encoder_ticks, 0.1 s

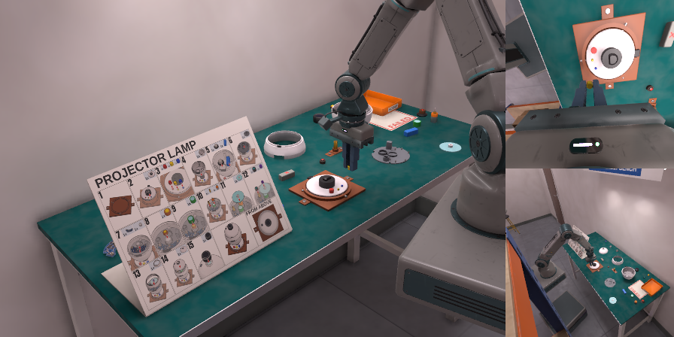R joints 46 41 24 117 -35 29 -68, 460 -196 90, -1 -1 -100, 95 -30 0, 12. Torso joints 589. Base. Camera -89 977 790, 52 -70 -48, -82 -57 -5
2566,2513,2323,3379,1655,2382,1271,12,589,0,0,2048

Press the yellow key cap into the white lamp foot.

2512,2529,2311,3370,1656,2371,1320,0,589,0,0,2048
